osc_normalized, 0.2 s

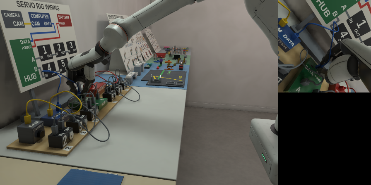R 836 -104 74, 16 -29 -94, 98 12 13, 0, tips 33 59 175, 31 87 178, 8 53 98, -14 52 85, -30 52 79. Base. Camera 402 775 344, 21 -94 -28, -98 -22 1

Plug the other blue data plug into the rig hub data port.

[0.000, 0.051, 0.000, 0.000, 0.000, 0.000, 0.99, 0.000, 0.000, 0.000, 0.000, 0.000, 0.000, 0.000, 0.000, 0.000, 0.000, 0.000, 0.000, 0.000, 0.000, 0.000, 0.000, 0.000, 0.000]
